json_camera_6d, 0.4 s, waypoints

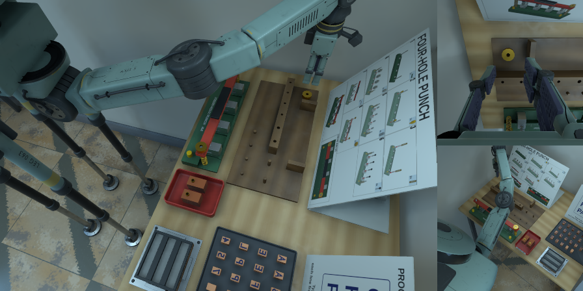R 275 -212 777, 5 52 85, -33 81 -48, 44. Base. Camera 687, -7 -52 -85
{"arm": {"position": [0.275, -0.212, 0.777], "rotation": [0.944, 0.251, -0.214, -0.325, 0.815, -0.480], "gripper": 0.044}, "base": [0.000, 0.000, 0.000]}

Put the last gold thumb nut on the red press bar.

{"arm": {"position": [0.285, -0.168, 0.854], "rotation": [0.945, 0.240, -0.223, -0.320, 0.817, -0.479], "gripper": 0.044}, "base": [0.000, 0.000, 0.000]}
